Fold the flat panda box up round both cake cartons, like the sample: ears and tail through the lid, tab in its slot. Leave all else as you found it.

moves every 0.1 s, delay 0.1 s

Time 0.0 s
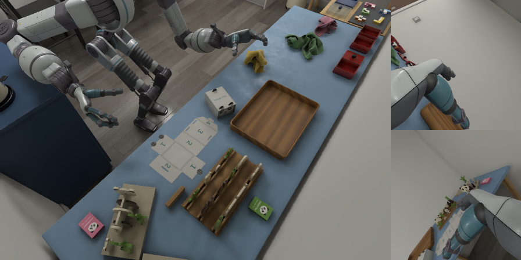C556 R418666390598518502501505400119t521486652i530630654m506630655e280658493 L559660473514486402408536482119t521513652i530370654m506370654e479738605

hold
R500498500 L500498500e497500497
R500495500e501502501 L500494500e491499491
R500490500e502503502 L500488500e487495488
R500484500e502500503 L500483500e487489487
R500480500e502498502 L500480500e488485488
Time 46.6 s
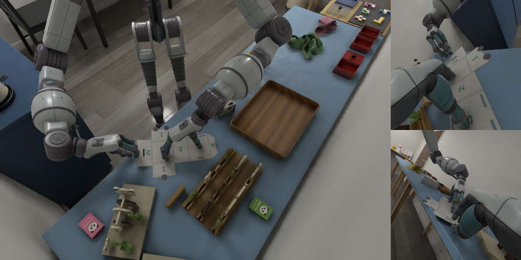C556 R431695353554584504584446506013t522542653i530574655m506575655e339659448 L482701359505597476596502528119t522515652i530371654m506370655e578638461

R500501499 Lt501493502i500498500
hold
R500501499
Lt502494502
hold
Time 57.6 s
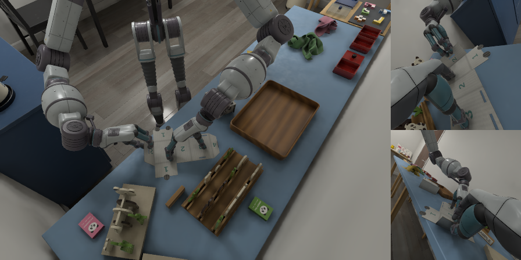C556 R447689362554584503584446506013t521541653i530574655m506575655e339661450 L487701359505597477596502529119t521514652i529370653m506370655e580637463

R522492512
R524496509
R524500505 Lt502499500
R520502503
R511502501
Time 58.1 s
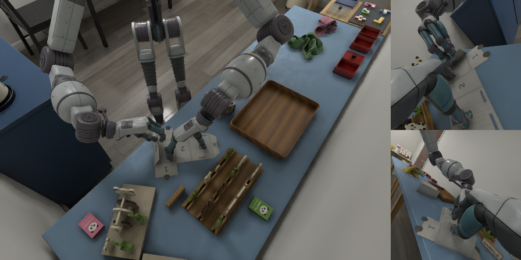C556 R459687367554584504584446506014t521540653i530574655m506575655e344663450 L487701358505597477596502529119t521515651i530370654m506370655e580637462

R499500499
R487499497
R476498496t500502500 L501504500500500500500
R468498495
R468497496 Lt503498501
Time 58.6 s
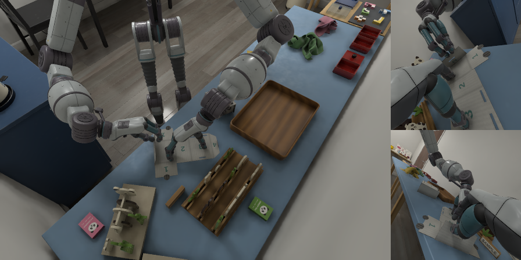C556 R450686366554584503584446506013t521541653i530574655m506575655e339661452 L487701358505597477596502529119t521515651i530370654m506370655e580637462

R474492497501502502500
R485490500502506504500e480487505 L501501501t503497501i501499500
R497492503502510506500e480488506 L503494502
R505494506502512508500t500499500e483490506 L507489505t502497500
R509495507503514509500 L516491511t499500500
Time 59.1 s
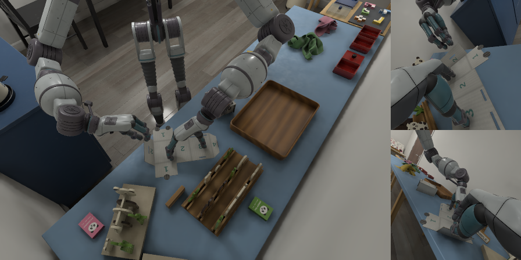C556 R444682366545589499589455490013t521541653i530574655m506575655e329656455 L489697360505597477596502529119t524511652i531370653m506370655e582636464

R510494508503516509500 L522495515t498502500i499500500
R511495508503516510500 L523501517i499501500
R511496508502516510500 L518503513t499501500
R511495507502515509500 L510507506
R510497508502515508500 L502510501
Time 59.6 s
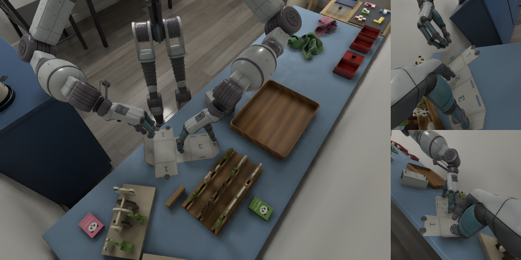C556 R449680370529595493588471464013t521541653i530574655m506575655e325652455 L498698366505597476596502529119t521514652i530371653m506370655e589634472

R510497507502515507500 L499509499
R510499508501515506500 L500509500e500500499
R510500508500515505500 L500509500t501495502
R509501509499515504500 Lt503492503
R509501509498516503500 L499505500t503490504
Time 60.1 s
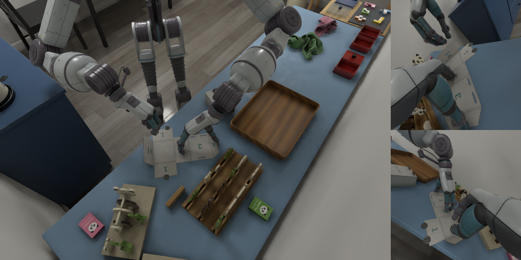C556 R454679374516598488575480437013t521541653i530574655m506575655e334661459 L498701366506597476596501529119t520521649i529368653m506369654e589634471

R510502511496516502500 Lt503489504
R510504512495516501500 Lt504487504i501503501
R510506513494516499500 Lt504486505
R510508514492515498500 Lt504486504i501504501
R510510515490515497500 Lt504486504m500502500
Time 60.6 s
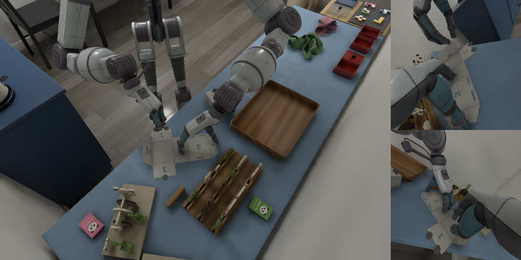C556 R458681380512596475555473421013t521541653i530574655m506575655e348675475 L498701366505597476596502529119t520518650i530368652m506369654e589634472

R509510515489515496500 Lt504486504i500505501
R509511515489515495500 Lt504488504i500507502m500501500
R509511515489515495500 Lt504488504i500510503
R510512515489515495500 Li500512504m500499500
R510512515489515495500e538506560 Li500513504
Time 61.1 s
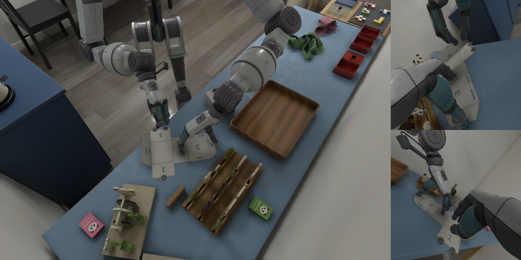C556 R463686388511587452524451416013t521541653i530574655m506575655e368684508 L498700366505597476596502529119t521514652i529372654m506370654e589634471

R509512514490514496500e526501544 Li500512503
R508511512491512497500e517499529 Lt505488503
R507509509493508497500e511499519 Li501510502
R503505504496504499500e505500509 Li501510502
R501501500 Lt505487504i501512503
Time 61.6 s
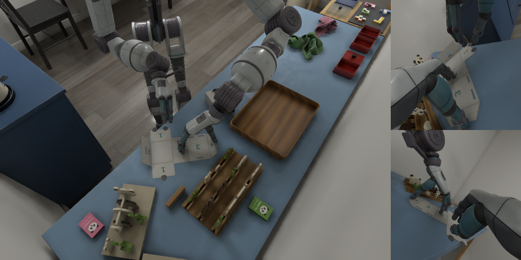C556 R466689392506580440508440421013t521541653i530574655m506575655e376684523 L498700366504597476596503529119t521515651i529376655m506370654e589634472

Li501511503
R500501499 Li501512503
Li501511502
Lt505487504i501510502
Li501509502
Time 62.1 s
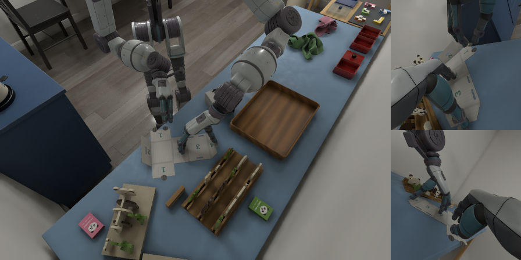C556 R466689392506580440509440421013t521541653i530574655m506575655e377684523 L498700366504597476596503529119t521514652i529378656m506370654e589634472

hold
L499505500t505487504
L498498500i501508501
L497491500t505487504i501507501
L493488500i501502500
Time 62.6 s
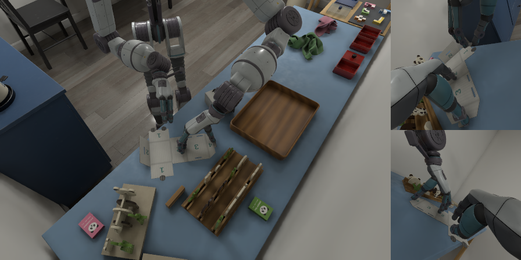C556 R466689392506580440509440421013t521541653i530574655m506575655e377685523 L498698366505597477596502529106t525504655i530385657m506370654e589633471

L490489501t499503499i500489498
L493495501t496510497i499487497
L498499500t496511497i499489497
Lt497508498
hold
